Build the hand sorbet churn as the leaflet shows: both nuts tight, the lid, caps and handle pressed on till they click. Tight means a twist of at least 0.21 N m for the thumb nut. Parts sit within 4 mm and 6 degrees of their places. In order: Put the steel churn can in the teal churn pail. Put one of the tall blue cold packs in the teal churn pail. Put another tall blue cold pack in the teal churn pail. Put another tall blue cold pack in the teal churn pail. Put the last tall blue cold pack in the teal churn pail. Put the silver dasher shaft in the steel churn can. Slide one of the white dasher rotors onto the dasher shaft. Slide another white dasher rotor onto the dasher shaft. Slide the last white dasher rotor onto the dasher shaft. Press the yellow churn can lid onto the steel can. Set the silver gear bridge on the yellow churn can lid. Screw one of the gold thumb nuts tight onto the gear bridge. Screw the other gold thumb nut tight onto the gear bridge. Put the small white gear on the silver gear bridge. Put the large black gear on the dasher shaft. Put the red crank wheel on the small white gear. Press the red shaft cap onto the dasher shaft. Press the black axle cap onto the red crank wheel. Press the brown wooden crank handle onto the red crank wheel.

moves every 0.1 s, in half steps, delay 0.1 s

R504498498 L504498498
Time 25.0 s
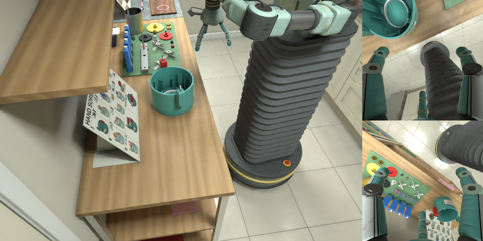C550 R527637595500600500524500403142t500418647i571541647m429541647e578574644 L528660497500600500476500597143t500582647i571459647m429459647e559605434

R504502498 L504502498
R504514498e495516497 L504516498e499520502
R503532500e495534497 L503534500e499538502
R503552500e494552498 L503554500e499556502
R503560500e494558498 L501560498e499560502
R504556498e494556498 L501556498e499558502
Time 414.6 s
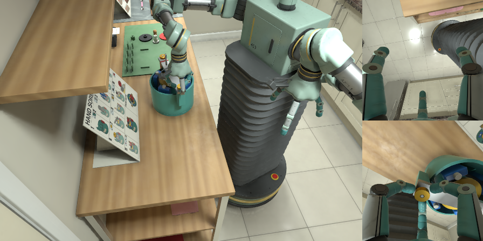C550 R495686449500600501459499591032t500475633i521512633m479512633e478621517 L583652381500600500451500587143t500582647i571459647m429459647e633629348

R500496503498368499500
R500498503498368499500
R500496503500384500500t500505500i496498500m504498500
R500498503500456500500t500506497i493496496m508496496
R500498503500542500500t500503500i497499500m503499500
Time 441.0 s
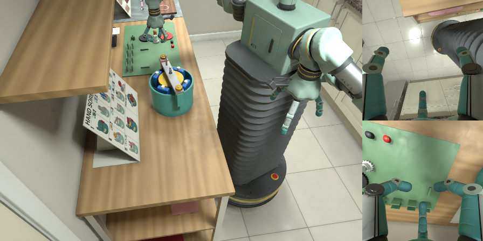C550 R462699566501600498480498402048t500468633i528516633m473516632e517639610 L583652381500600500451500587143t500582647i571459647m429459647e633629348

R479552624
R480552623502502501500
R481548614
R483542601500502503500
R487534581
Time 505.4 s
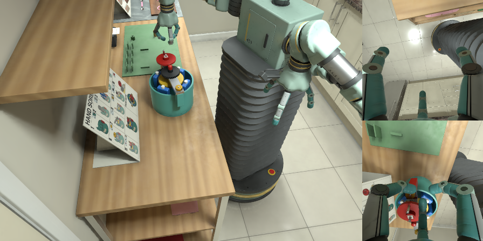C550 R481673521498600500597502475029t500477632i519511633m481511633e485635588 L579652390500600500452500588143t500582647i571459647m429459647e629629357

R498546628500504500500
R499546626500504500500
R499548626502504501500
R500550625502504501500
R500552625502504501500
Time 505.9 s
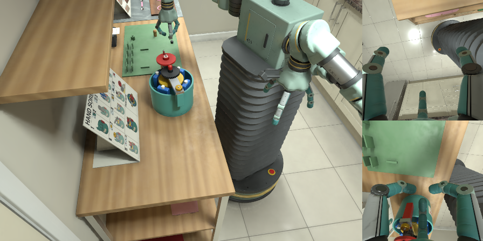C550 R479683549499600500596501472029t500477632i519511633m481511633e506638613 L579652391500600500452500588143t500582647i571459647m429459647e629629357

R500554625500504500500
R502556623500504500500
R503558622500504500500
R504562620500504500500e579490531
R503564617500504500500e564496523
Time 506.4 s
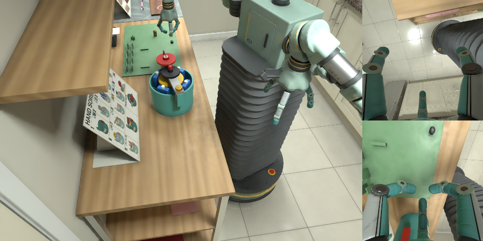C550 R479697578499600500595501469029t500477632i519511633m481511633e532635628 L579652391500600500452500588143t500582647i571459647m429459647e629629357

R503568614500504500500e556500517
R503568604
R503568590502502501500
R504558571502502501500
R503546551
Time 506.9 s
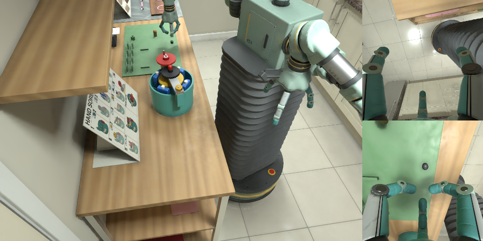C550 R478712601500600500594500467029t500477632i519511633m481511633e540635630 L579652391500600500452500588143t500582647i571459647m429459647e629629357

R503534534
R502518518
R503506507
hold
hold
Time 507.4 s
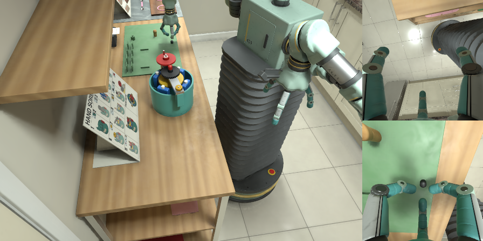C550 R478719607500600500594500466029t500477632i519511633m481511633e541635630 L579652391500600500452500588143t500582647i571459647m429459647e629629357

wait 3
R502496497
hold
hold
R504498498
hold
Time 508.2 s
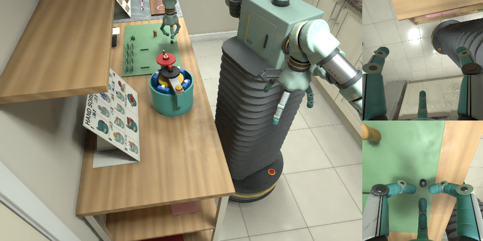C550 R478718607499600500594500466029t500477632i519511633m481511633e541635630 L579652391500600500452500588143t500582647i571459647m429459647e629629357

hold
R503500500
R502512501
R500528500
R500542500498502499500
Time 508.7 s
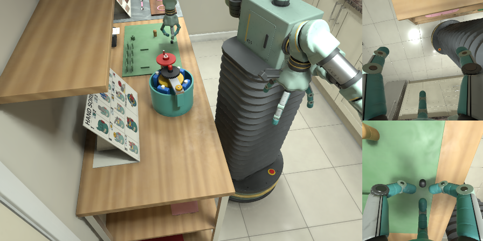C550 R479721607500600500594500466029t500477632i519511633m481511633e540635630 L579652391500600500452500588143t500582647i571459647m429459647e629629357

R501548498
R503542500
R503532500
R503518500
R503506500
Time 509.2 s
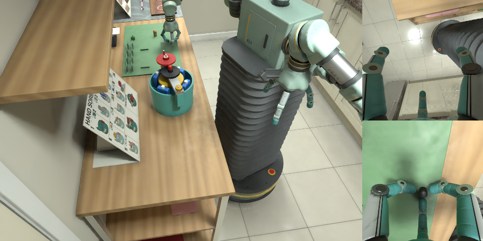C550 R478730607500600499594499465029t500477632i519511633m481511633e536637629 L579652391500600500452500588143t500582647i571459647m429459647e629629357

hold
Rt500505500i496498500m504498500
Rt500509500i492495500m507495500
Rt500506497i493495495m507495495
Rt500501500i498498500m502498500
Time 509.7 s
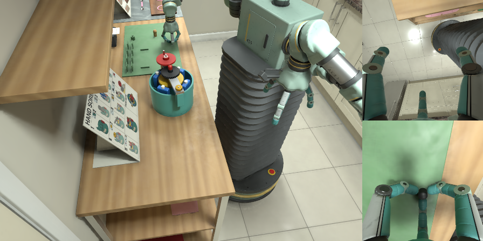C550 R478730607500600499594500465015t500484632i514508632m486508632e536637629 L579652391500600500452500588143t500582647i571459647m429459647e629629357

Rt500499500i498499499m502499499
Rt500508496i488494493m511494493
Rt500516489i479488482m521488482
Rt500519486i476487477m524487477
hold
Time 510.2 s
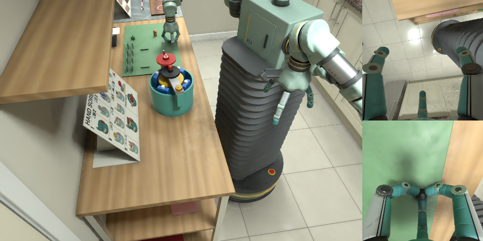C550 R478730607500600499594500465012t500485631i512507631m488506631e536637629 L579652391500600500452500588143t500582647i571459647m429459647e629629357

hold
Ri477486476
Rt500517486
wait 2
R503482500
R503464495e508500503
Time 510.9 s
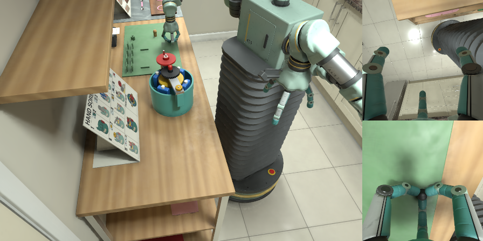C550 R478730607500600499594500465012t500486631i512507631m487507631e536637629 L579652391500600500452500588143t500582647i571459647m429459647e629629357

R504444481500498500500e517498504
R503430461498494499500
R503420436500492497500
R505410420500488497500
R505408403500486497500
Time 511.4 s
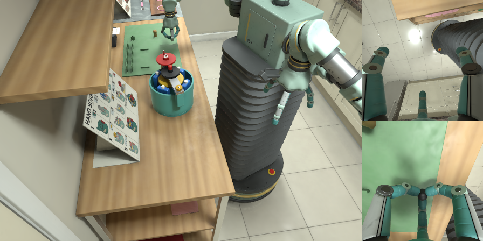C550 R479717599501600499595499468012t500486631i512507631m487507631e538636630 L579652391500600500452500588143t500582647i571459647m429459647e629629357

R505410396498486499500
R506414390498484499500
R508416388498484499500
R507420385500484497500
R506422384500484497500
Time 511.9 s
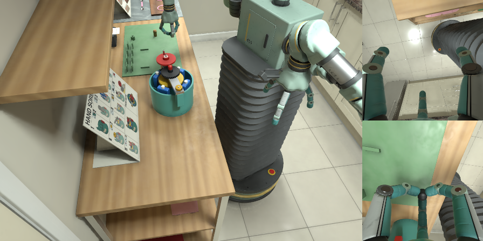C550 R480698576502600499598498479012t500486631i512507631m487507631e527636626 L579652391500600500452500588143t500582647i571459647m429459647e629629357

R507426383498484499500
R508428381498482499500
R509432379498482499500e390504427 Le500500500
R507434378500482500500
R507436375499482502500
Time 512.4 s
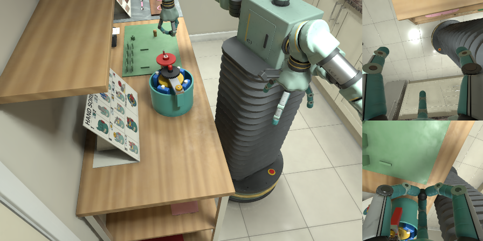C550 R482683550503600499600497492012t500486631i512507631m487507631e505638612 L579652391500600500452500588143t500582647i571459647m429459647e629629357

R508440374499482502500
R506446373499482502500
R506452370499482502500
R503462367500482503500
R501472366500482503500
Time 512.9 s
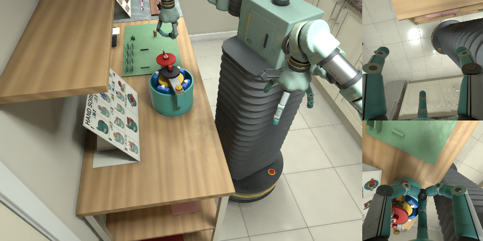C550 R483672525502600499600498504012t500486631i512507631m487507631e488635592 L579652390500600500452500588143t500582647i571459647m429459647e629629357

R496484373502482501500
R493494381500484500500
R491506398499486502500
R490512417499488502500
R490514437499492502500t500517487i477485475m525488478
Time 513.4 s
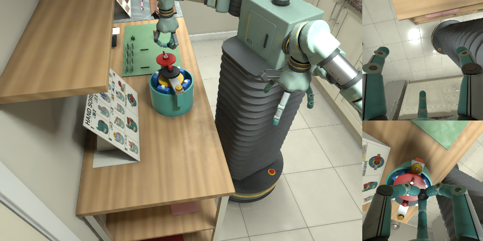C550 R482669496501600500598499518012t500486631i512507631m487507631e475631561 L579653390500600500452500588143t500582647i571459647m429459647e629629357

R492512455500494500500
R496508475
hold
R501500498499500502500
hold
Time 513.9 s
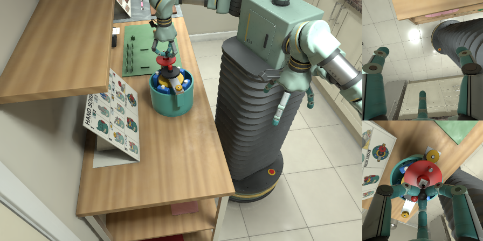C550 R481671488501600501598499521012t500486631i512507631m488507631e474632555 L579652390500600500452500588143t500582647i571459647m429459647e629629357

hold
R498498510
R493498517
R492500521
R493500520
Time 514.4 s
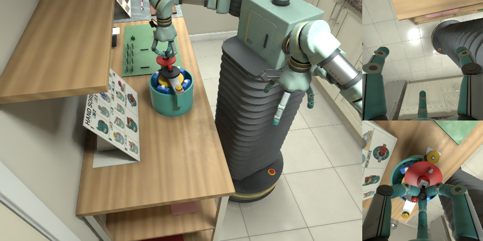C550 R480671489500600500598500521012t500486631i512507631m488507631e474632557 L579652390500600500452500588143t500582647i571459647m429459647e629629357

R495502514
R497504508
R500506503
R502506501
R502506501
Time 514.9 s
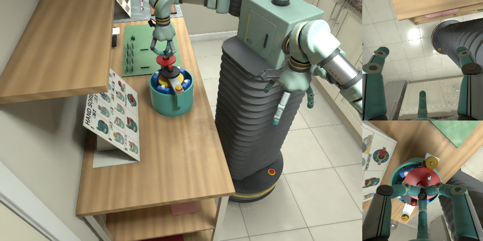C550 R479673491500600500598500521012t500486631i512507631m488507631e474633558 L579652390500600500452500588143t500582647i571459647m429459647e629629357

R502506501
hold
R502500504
hold
hold
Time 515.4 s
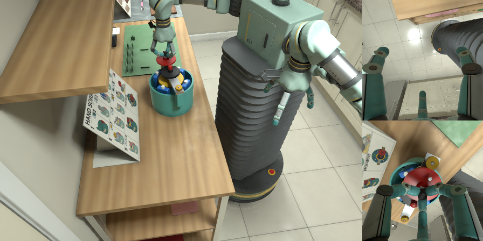C550 R479674491500600500598500521012t500486631i512507631m488507631e474634558 L579652390500600500452500588143t500582647i571459647m429459647e629629357

hold
hold
hold
R501498506
R500498507
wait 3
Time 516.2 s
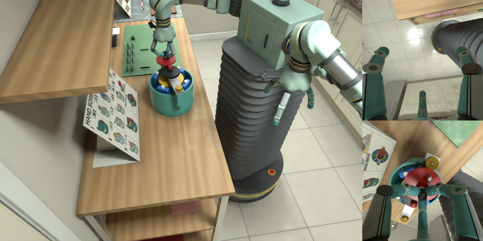C550 R479674491500600500598500522012t500486631i512507631m488507631e474634559 L579653390500600500452500588143t500582647i571459647m429459647e629629357

R500504507
R501510506
R501514506501500498500
R501514506
R500512507
hold
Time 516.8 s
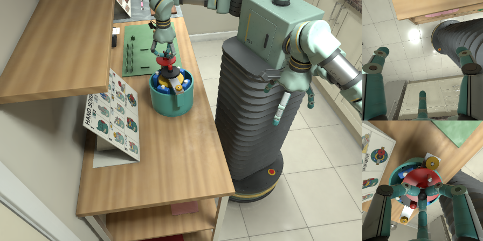C550 R479675491500600500598500522012t500486631i512507631m488507631e474634559 L579652390500600500452500588143t500582647i571459647m429459647e629629357

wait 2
R500504507t500513491i481488482m519490485
R500498507t500505497i492495495m507496496
Rt500499500i501500500m500500501
Rt500498500i502501500m499501500
Rt500496500i503502500m498501500
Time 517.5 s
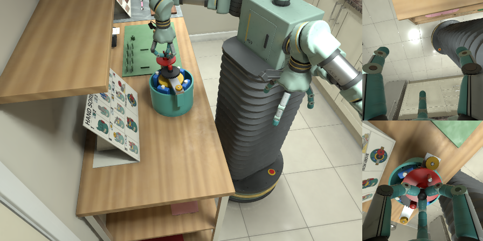C550 R479675491501600501598499522014t500484632i512507632m487508632e474634559 L579653390500600500452500588143t500582647i571459647m429459647e629629357

R501496506t500496500i504502500m497502499
R502484504499500502500
R502468504t500497500i504502500m497502499
R502454514497500500500t500495500i506503500m495503500
R500448527t500495501i505503501m495503501
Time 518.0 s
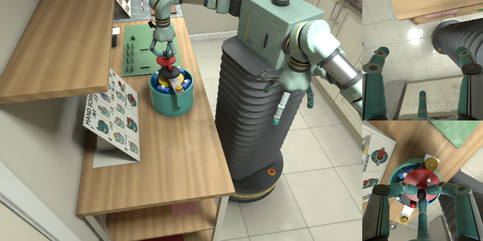C550 R479672492500600500598500522024t500479631i517510632m483510631e474631559 L579652390500600500452500588143t500582647i571459647m429459647e629629357

R497456554i504502501
R492468577498502499500m498501501
R488486604498504499500
R484500621500506500500
R480512630500506500500
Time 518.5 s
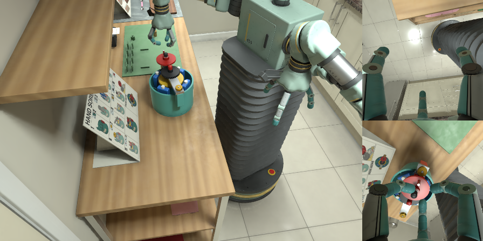C550 R477665506501600499598500520034t500475633i522512632m478513632e480628576 L579652390500600500452500588143t500582647i571459647m429459647e629629357

R479520632500506500500
R479526632
R479532632500504500500
R477534630502506501500
R477538630502506501500
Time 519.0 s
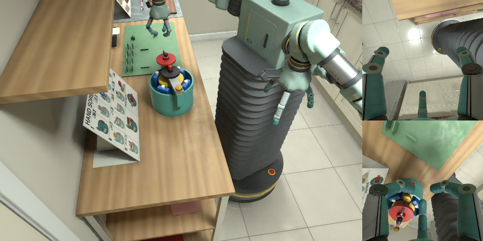C550 R471670534501600498599500516034t500475633i522512632m478513632e494632601 L579652390500600500452500588143t500582647i571459647m429459647e629629357

R478538629502506501500
R476540628502506501500
R478542626
R478544626502506501500
R478544626
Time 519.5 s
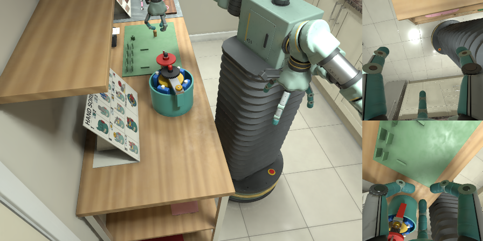C550 R465680562500600499599500512034t500475633i522512632m478513632e510637616 L579652391500600500452500588143t500582647i571459647m429459647e629629357

R478546626500506500500
R479546624500506500500
R479548624502506501500
R477550623502506501500
R478552622
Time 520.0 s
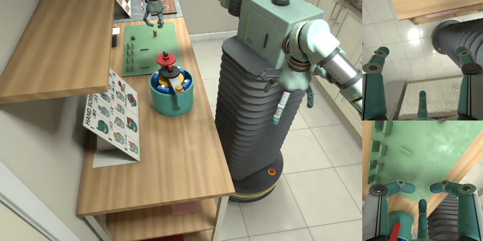C550 R459690589501600499600499508034t500475633i522512632m478513632e521638623 L579652391500600500452500588143t500582647i571459647m429459647e629629357

R478554622502506501500
R479558620
R480560615502506501500
R481562607
R483560591500504503500
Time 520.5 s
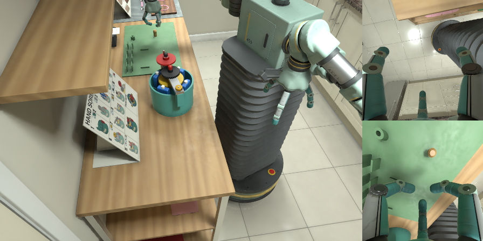C550 R454704615501600499600499504034t500475633i522512632m478513632e522639624 L579652391500600500452500588143t500582647i571459647m429459647e629629357

R487556574
R491544555503502502500
R495534538503502502500
R498518520
hold
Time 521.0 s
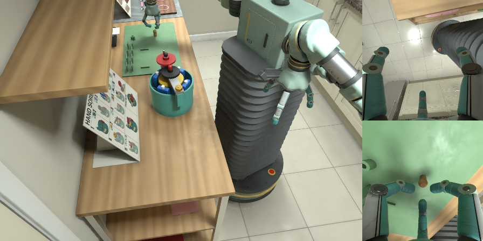C550 R451714628500600500600500502034t500475633i522512632m478513632e519640622 L579652391500600500452500588143t500582647i571459647m429459647e629629357

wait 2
R504496498500500500500
hold
R503502495
R503514492
R504530491
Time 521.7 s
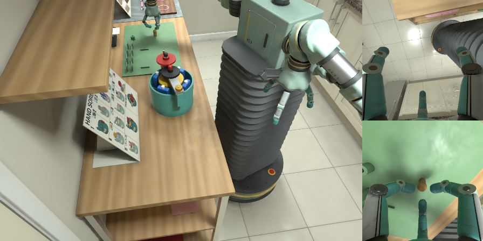C550 R450716629500600500600500502034t500475633i522512632m478513632e519640622 L579652391500600500452500588143t500582647i571459647m429459647e629629357

R505544493
R504550498
R503548500
R501540498
R503530500
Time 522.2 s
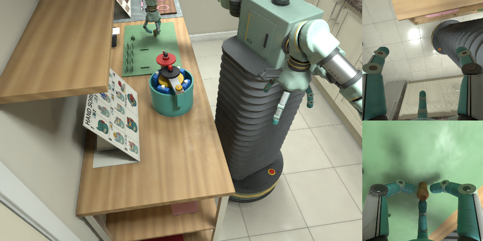C550 R451726628500600500600500502034t500475633i522512632m478513632e516642620 L579652391500600500452500588143t500582647i571459647m429459647e629629357

R503518500
hold
hold
hold
Rt500509500i493496500m507496500
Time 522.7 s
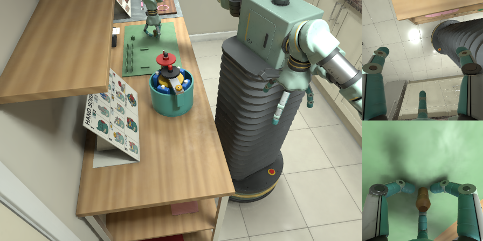C550 R451730628500600500600500502034t500475633i522512632m478513632e515643619 L579652391500600500452500588143t500582647i571459647m429459647e629629357

Rt500513500i490494500m510494500
Ri490495500m510494500
Rt500503497i493496496m506496496
Rt500509492i485491487m515491487
Rt500516485i477487476m523487476
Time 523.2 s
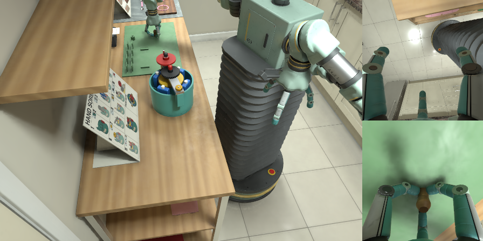C550 R451730628500600500600500502015t500485631i514507632m486507632e515643619 L579652391500600500452500588143t500582647i571459647m429459647e629629357

Rt500518486i477487477m523487477
Rt500517487m523487478
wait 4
R503496495
hold
hold
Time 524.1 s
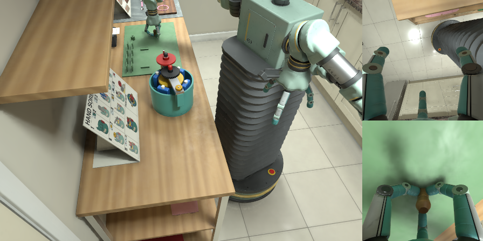C550 R451730628500600500600500502015t500485631i514508632m486508631e515643619 L579652391500600500452500588143t500582647i571459647m429459647e629629357

hold
R502480497
R504464491
R509446477500498500500
R513434460500494500500
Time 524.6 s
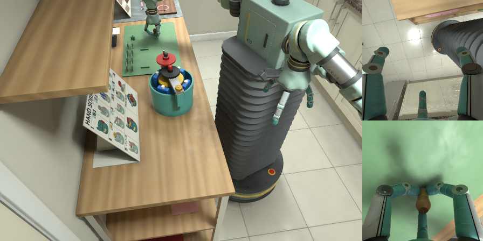C550 R451726627500600500600500502015t500485631i514508632m486508631e516642620 L579652391500600500452500588143t500582647i571459647m429459647e629629357

R518424437500488500500
R521418417500484500500
R526416401500480500500
R527418392500478500500
R529424386498478499500
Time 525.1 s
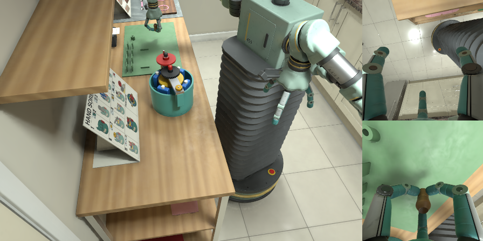C550 R455708609499600500599501514015t500485631i514508632m486508631e524638624 L579652391500600500452500588143t500582647i571459647m429459647e629629357

R529428381498478499500
R529432379498478499500
R530434377499476502500
R530438377499476502500
R530438377500476500500
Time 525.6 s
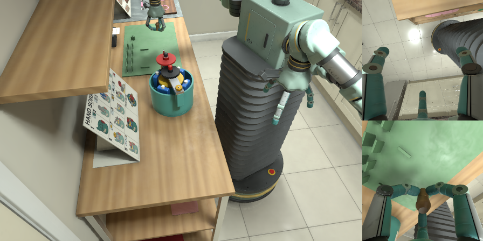C550 R461695585499600500596501529015t500485631i514508632m486508631e522637623 L579652391500600500452500588143t500582647i571459647m429459647e629629357

R530440377498476499500
R530442374498476499500
R530446374498476499500
R531448373500476500500e418496440 Le500500500
R528450373500476500500e416490431
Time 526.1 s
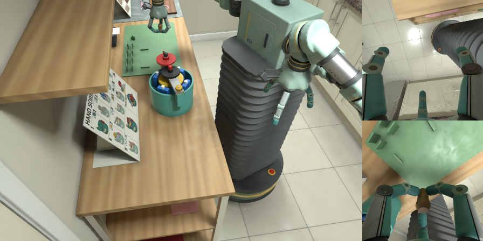C550 R468682556499600499588501548015t500485631i514508632m486508631e507638613 L579652391500600500452500588143t500582647i571459647m429459647e629629357

R529450371500476500500
R527454370500476500500
R527458367500476500500
R524464368500476500500
R525472371501476498500
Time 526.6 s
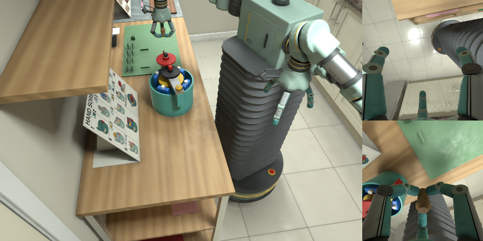C550 R474673527498600500578501563015t500485631i514508632m486508631e488635593 L579652390500600500452500588143t500582647i571459647m429459647e629629357

R522478378501480498500
R518486391501482498500
R515492408500484500500
R511496425500486500500
R508498440500490500500
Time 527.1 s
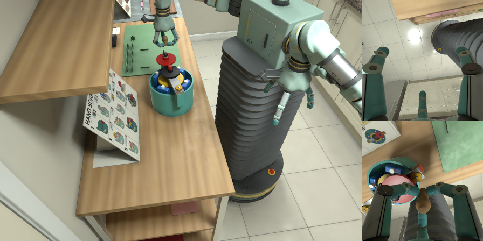C550 R478670504499600501568500573015t500485631i514508632m486508631e477632571 L579652390500600500452500588143t500582647i571459647m429459647e629629357

R505498455500492500500
R504498473
R502498490
hold
hold
